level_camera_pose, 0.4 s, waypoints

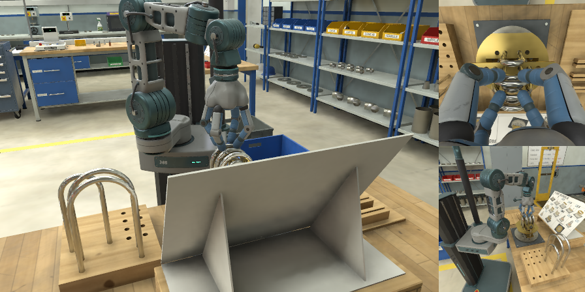R 13 327 845, 0 100 0, 90 0 -43, 36, tips 0 -28 157, 27 0 157, 0 27 157, -28 0 157. Base. Camera 561, -1 37 93, 100 2 0
R503582461500600500590500457036t500500500i500500500m500500500r500500500 B500500500

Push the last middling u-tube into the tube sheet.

R487573455500600500590501457043t500497500i504500500m500504500r497500500
